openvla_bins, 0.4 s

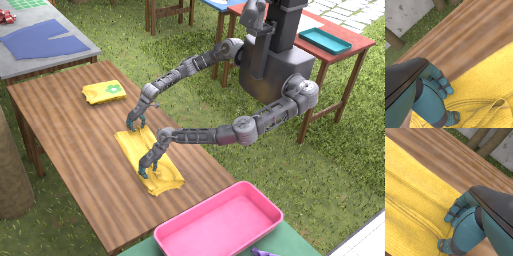R -297 -1 2024, 3 74 68, -87 35 -34, 32, tips 15 23 124, 21 71 125, 4 70 125, -12 71 122. L -206 207 1773, 4 74 68, 87 -36 33, 32, tips 15 -23 124, 21 -70 125, 4 -70 125, -12 -71 121. Base. Camera 1335, 6 -77 -63

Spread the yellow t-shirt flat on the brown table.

116 123 115 119 120 137 85 128 128 128 128 128 128 128 128 128 128 128 128 113 124 114 121 119 139 86 128 128 128 128 128 128 128 128 128 128 128 128 128 128 128
